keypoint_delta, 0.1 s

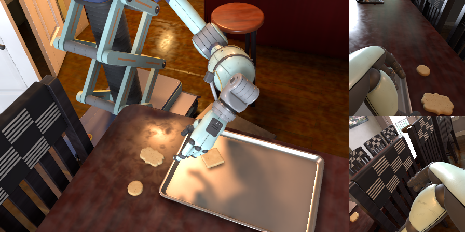R -584 573 785, 85 48 -20, -23 0 -97, 96, tips 15 -12 123, 21 106 124, 4 106 125, -13 107 122. L -32 705 537, -63 75 19, 28 -1 96, 43, tips 16 -7 119, 15 -87 120, 6 -44 74, -10 -40 66. Camera 783, -5 74 67, 100 7 0

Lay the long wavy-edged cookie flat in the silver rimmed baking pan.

R500500500500500500500500500 L470504493519507508507506522t500500500m500500499r500500500
